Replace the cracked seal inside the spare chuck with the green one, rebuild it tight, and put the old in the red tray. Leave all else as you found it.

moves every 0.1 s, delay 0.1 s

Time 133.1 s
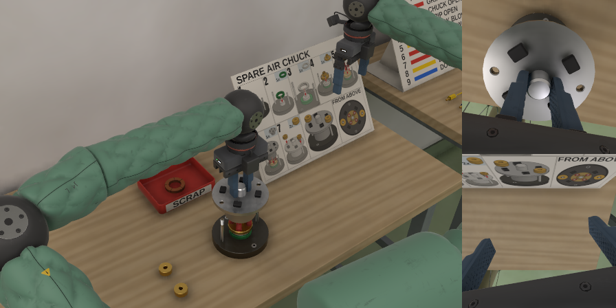C539 R572691552500600500567500574110e673668484 L499713473500600500583500556026e414646380

L501499499e502505507
Le502503506
hold
L500497498
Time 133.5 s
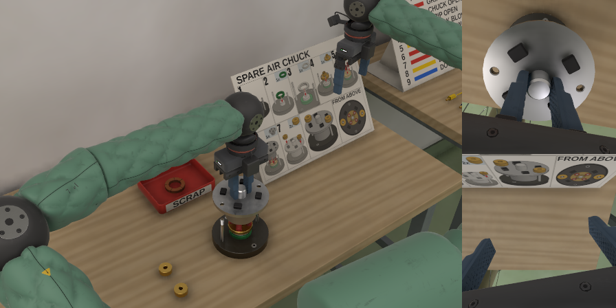C539 R572691552500600500567500574110e674668484 L500714473500600500583500556026e414647380

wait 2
L500498498
L500500498
L500502498
L500503499
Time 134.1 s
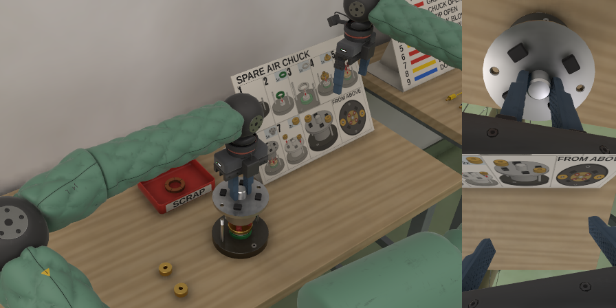C539 R572691552500600500567500574110e674668484 L500715473500600500583500556026e414647380

L500503499
L500502498
L500502498
L500502499
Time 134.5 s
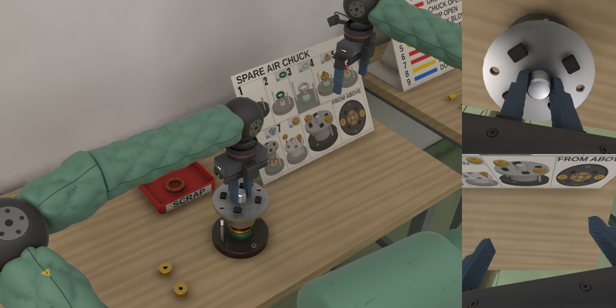C539 R572691552500600500567500574110e674668484 L500717473500600500583500556026e413648381

L500503499
L500503498
L500502498
L500502498
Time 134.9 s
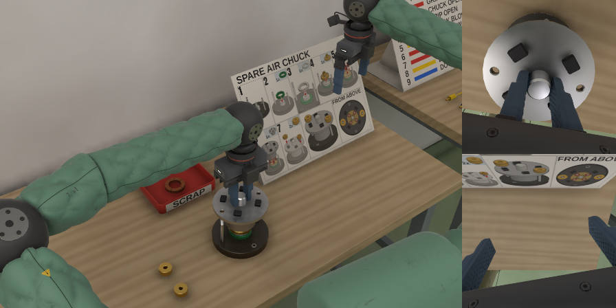C539 R572691552500600500567500574110e674668484 L500719473500600500583500556026e413649381

L500502499
L500502499
L500502499e503504506
L501503498e503503506
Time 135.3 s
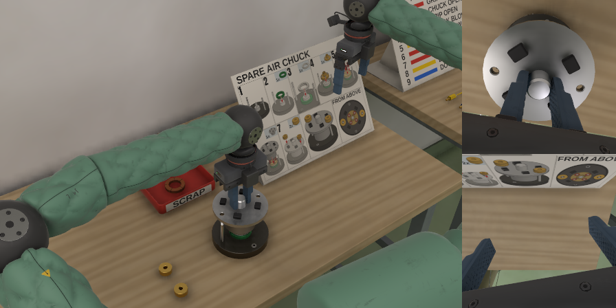C539 R572691552500600500567500574110e674668484 L499722473500600500583500556026e413651382

L501502498e502504506
L500502498e501506506
L499503498e502506506
L500503499e502506507
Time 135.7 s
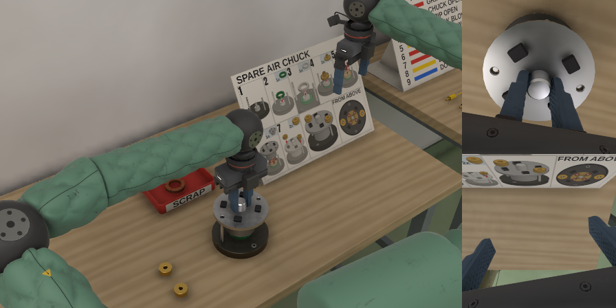C539 R572691552500600500567500574110e674668484 L500724473500600500583500556026e413651382

L500502499e502506507
L500503498e502506507
L500503498e502506506
L500502498e502505506
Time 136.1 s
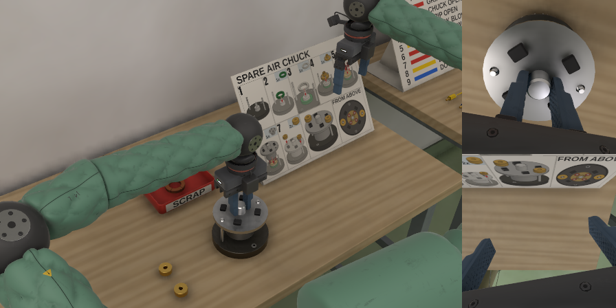C539 R572691552500600500567500574110e674668484 L499727473500600500583500556026e413652383

L500501499e502505507
L501500499e502505507
Le502505506
L500498498
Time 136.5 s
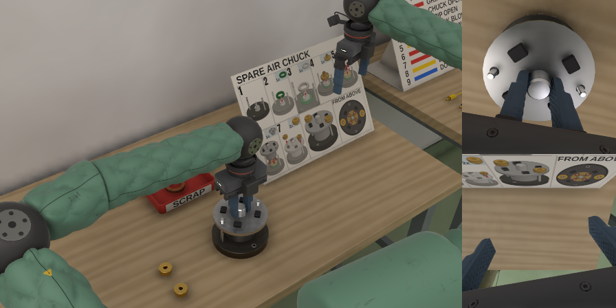C539 R572691552500600500567500574110e674668484 L500728473500600500583500556026e412653383

hold
hold
L500497499
hold
hold
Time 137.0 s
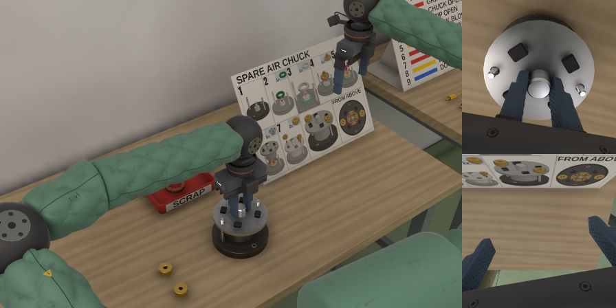C539 R572691552500600500567500574110e673668484 L500728473500600500583500556026e412653383

hold
L500500498500500500515
L500501498
hold
L500500499
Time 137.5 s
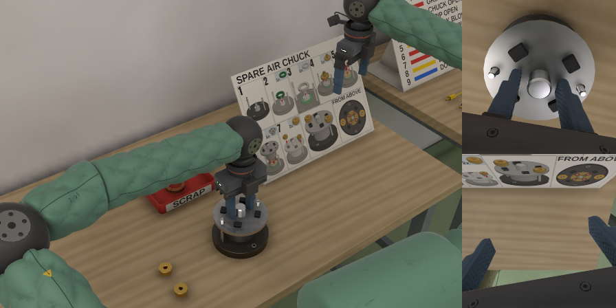C539 R572691552500600500567500574110e673668484 L499728473500600500583500556041e412653383

hold
L500494499
L500487499
L500479498500498500500
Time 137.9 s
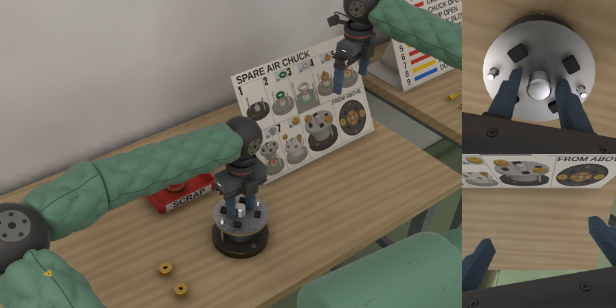C539 R572691552500600500567500574110e673668484 L499728473500600500583500556041e412653383

L500473497500496500500
L492476493500494500500e500490492
L480483487500491500500e492492484
L468492479500488500500e483497476
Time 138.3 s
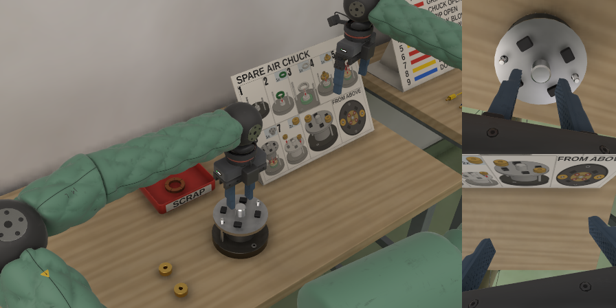C539 R572691552500600500567500574110e673668484 L497718471500600500578500562041e411647377

L459499473500485500500e477500468
L456507471500484500500e476503466
L456512472500484500500e476506467
L458516473500484500500e478508469
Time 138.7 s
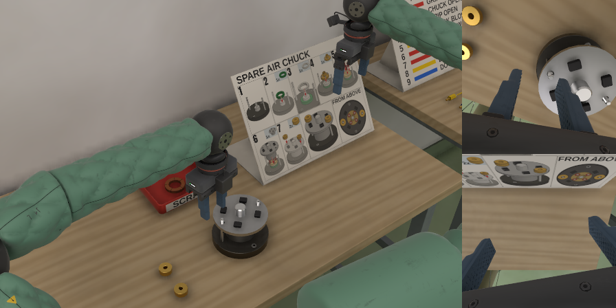C539 R572691552500600500567500574110e673668484 L482718462500600500565500576041e403647364

L460520474499484500500e479510470
L463525476499484500500e481512475
L468528479500485500500e484513480
L477528484500487500500
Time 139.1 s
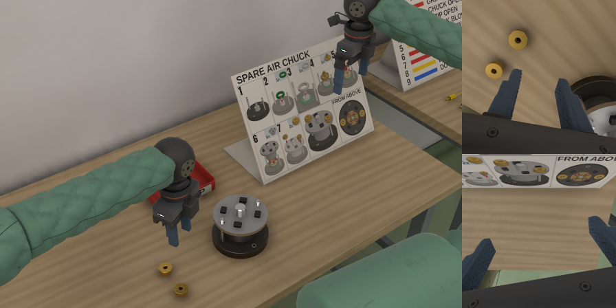C539 R572691552500600500567500574110e674669484 L464727452500600500545500589041e393650349

L486525490500490500500
L493519494500493501500
L498511497500496501500
L500505498500498500500
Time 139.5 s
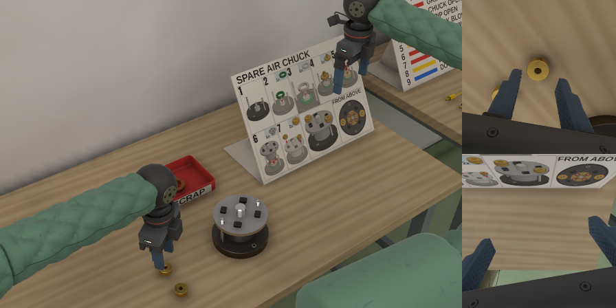C539 R572691552500600500567500574110e674669484 L457739447500600500530500595041e389654345

L500501498
hold
L500499499
hold
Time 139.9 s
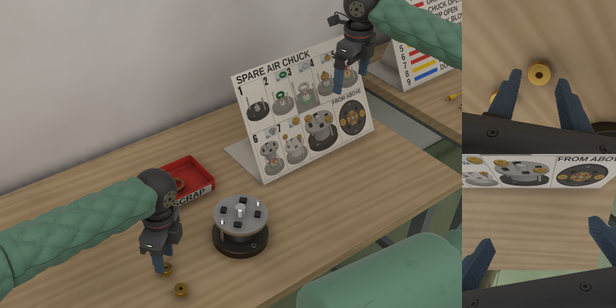C539 R572691552500600500567500574110e674669484 L457741447500600500528500596041e388655345

hold
hold
L501504498
L501509498
L500512498e500506508
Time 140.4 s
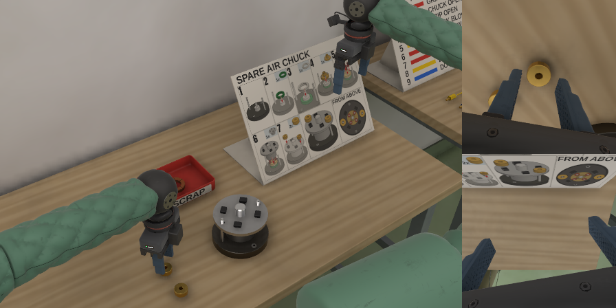C539 R572691552500600500567500574110e674669484 L457742447500600500528500596041e388655345

L500512499
L501509499
L500505498
hold
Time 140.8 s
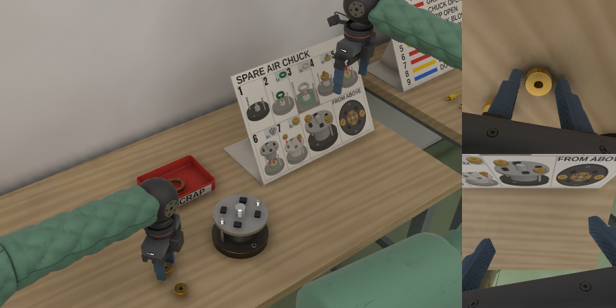C539 R572691552500600500567500574110e674669484 L457747447500600500529500596041e388657347

hold
L500499499500500500479
hold
hold
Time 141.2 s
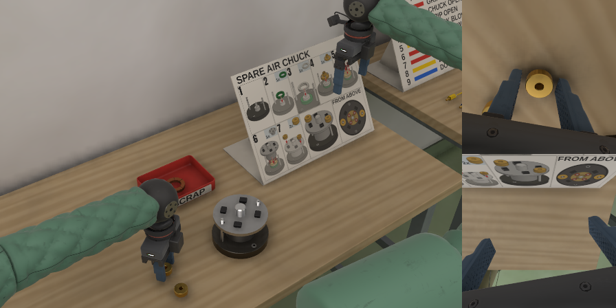C539 R572691552500600500567500574110e674669484 L457748447500600499529500596039e388658347

hold
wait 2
L501492499500498500500
L503483500500496500500
L510471505501492500500
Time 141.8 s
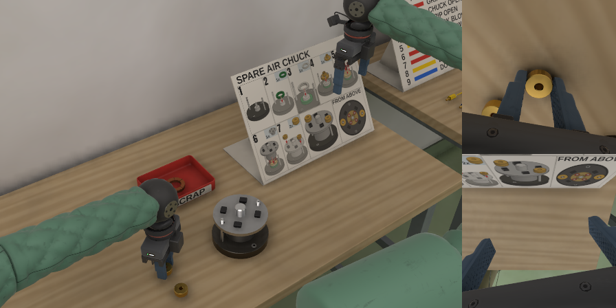C539 R572691552500600500567500574110e674669484 L457747447500600499527501596029e388657347

L517463510501489500500e516479513
L526462515500488500500e523475522
L533465520500487500500
L538470523500486500500
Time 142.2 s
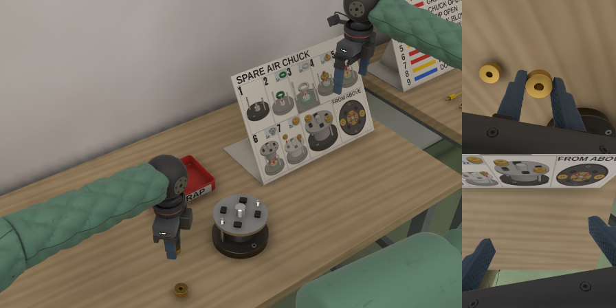C539 R572691552500600500567500574110e674669484 L464733451500600500513500599029e394648350

L541473525500486500500
L543477526500486500500e536482537
L544481526501486500500e538483537
L543485526501486500500e537488537
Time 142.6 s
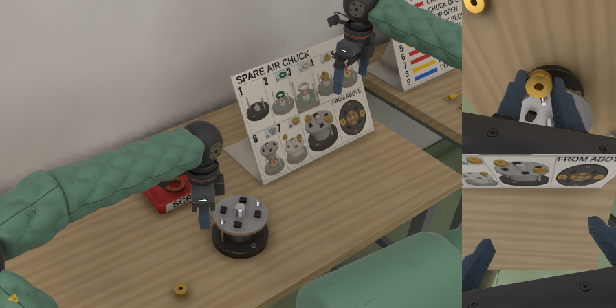C539 R572691552500600500567500574110e673669484 L482722463500600499491501600029e408638364

L544488526501486500500e538491538
L543493525501487500500e538494538
L537498523501488500500e535497534
L528506517500490499500e527502528
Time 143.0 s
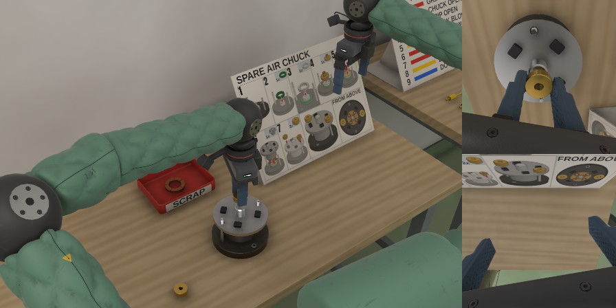C539 R572691552500600500567500574110e673668484 L501717474500600500471500596029e425632377

L518511510500493500500e518506522
L508511504501495500500e510506515
L503508500501497500500
L501504498
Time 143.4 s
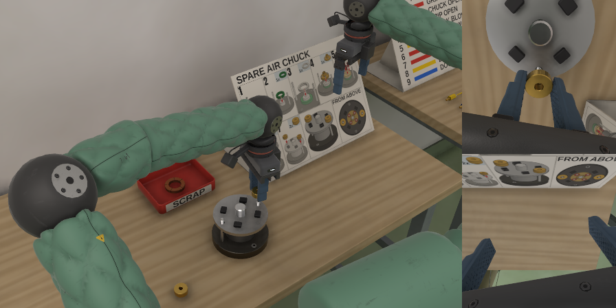C539 R572691552500600500567500574110e673668484 L510721480500600500459500591029e433632385

hold
hold
hold
hold
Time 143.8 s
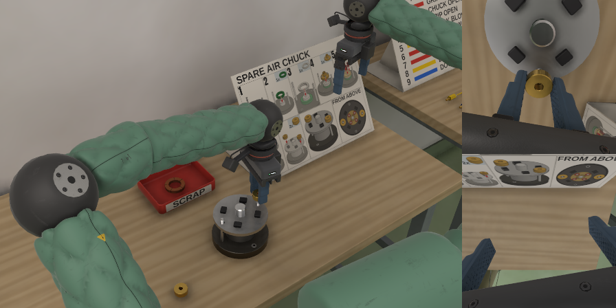C539 R572691552500600500567500574110e673668484 L510723480500600500459500591029e433632385

hold
L499500499
L499502499
L500503498
L500503498
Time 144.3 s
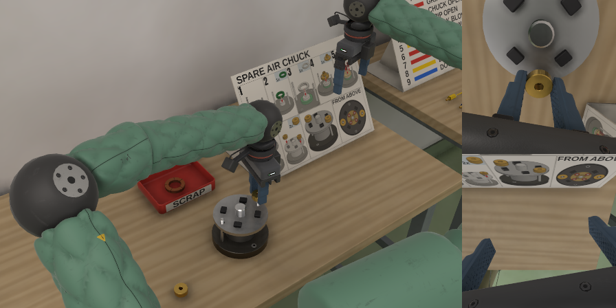C539 R572691552500600500567500574110e673668484 L510724480500600500459500591029e433632386

L500503499
L500503499
L500503498
L500502498
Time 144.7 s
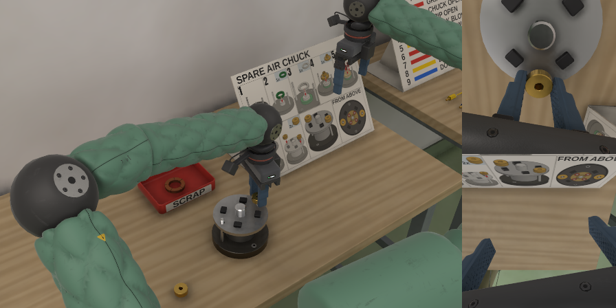C539 R572691552500600500567500574110e673668484 L510726480500600500459500591029e433633386

L500500499
hold
hold
L500500499500521500500
L500500499500542500500e485528513
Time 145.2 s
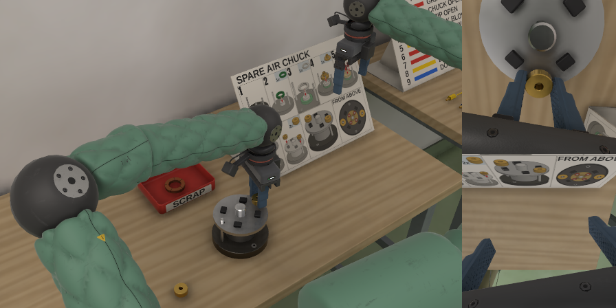C539 R572691552500600500567500574110e673668484 L510726480500600500462500593029e433634386

L500500499500553500500
L501500499500558499500e482537515
L501500499500559499500
L501500499500557500500e487535514
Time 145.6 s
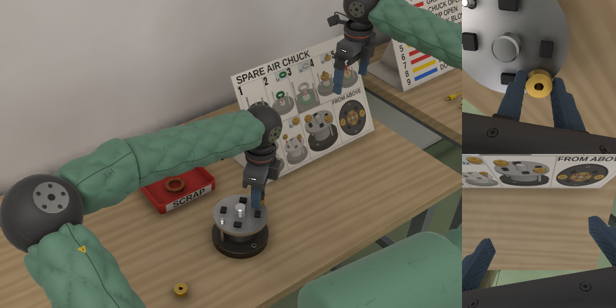C539 R572691552500600500567500574110e673668484 L510726480500600500540500591029e425645390

L501500499500558500500e489533513
L501500498500558499500
L500500498500558499500e491532512
L500500498500558500500
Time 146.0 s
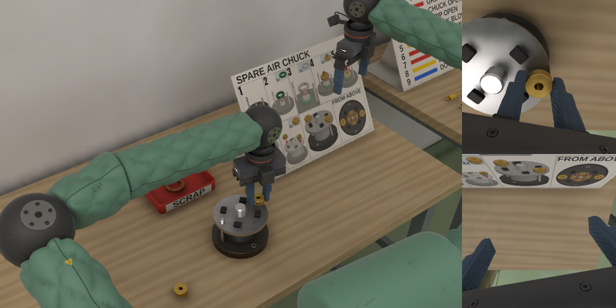C539 R572691552500600500567500574110e673668484 L510726480500600500596500529029e419658393

L500500498500557500500e495530512
L500500498500556500500
L500500498500557500500e498528511
L500500498500558500500
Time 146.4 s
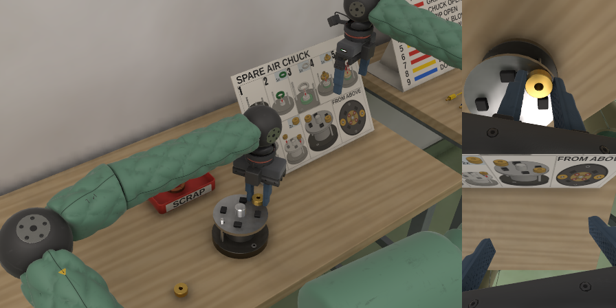C539 R572691552500600500567500574110e674668484 L510726480500600500585500448029e415669396

L500500498500558500500e499525510
L500500498500557500500
L500500498500557500500e501521509
L500500498500556500500
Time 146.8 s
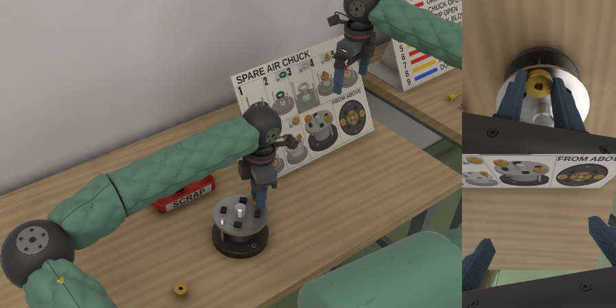C539 R572691552500600500567500574110e673668484 L510726480500600500516500401029e413678399

L500500498500554500500
L500500499500555500500e502519508
L500500499500555500500
L500500499500555500500
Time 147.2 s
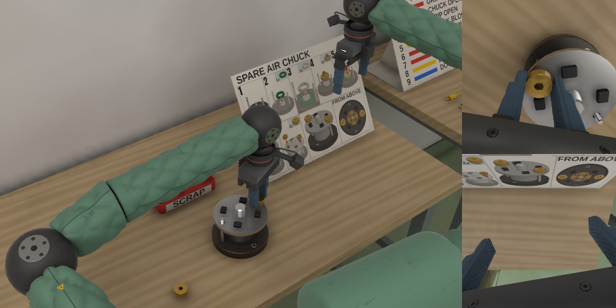C539 R572691552500600500567500574110e673668484 L510726480500600500439500421029e413685400

L500500499500555500500e503517507
L500500499500552500500
L500501499500549500510
L500500499500519500508
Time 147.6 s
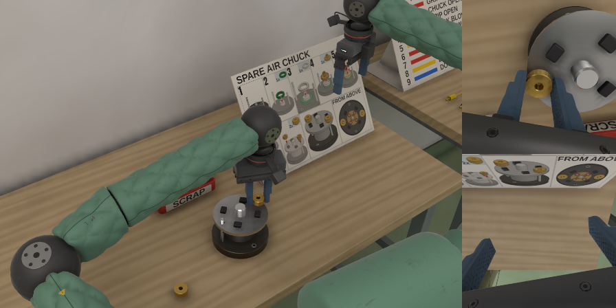C539 R572691552500600500567500574110e673668484 L510726480500600500400500497029e413693403

L500500499500482500500e503497502
L500500498500459500500
L501498498500449500500
L501498498500447500500e503488500
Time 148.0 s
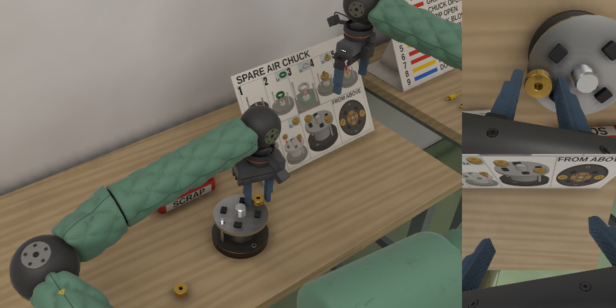C539 R572691552500600500567500574110e673668484 L510727480500600500413500452037e413690402

L500498498500446501500
L500498499500447501500
L500498499500444500500e503488499
L500498499501443500500
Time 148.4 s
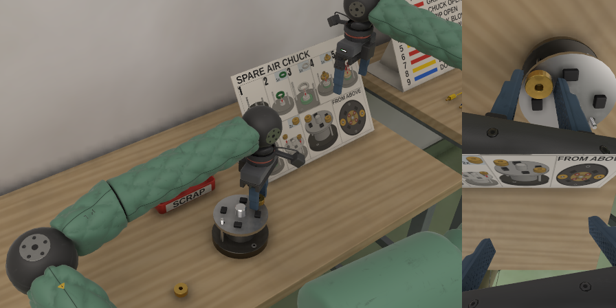C539 R572691552500600500567500574110e674668484 L510727480500600499466499406037e413685401

L500497498501443500500e504483498
L500498498500445500500
L500498498500443500500e506484499
L500499499500444500500e506482498
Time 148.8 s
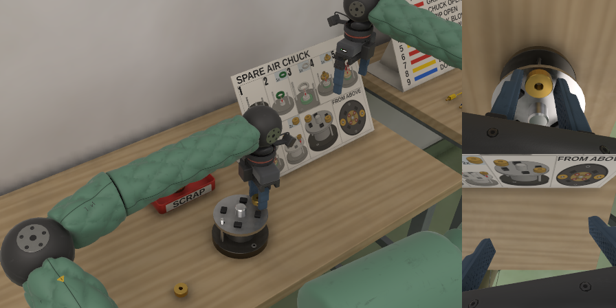C539 R572691552500600500567500574110e674668484 L510727480500600500548500412037e414677398

L500498499500443500500
L500497499500443500500e507482498
L500498498501444499500e508480497
L500498498501444500500
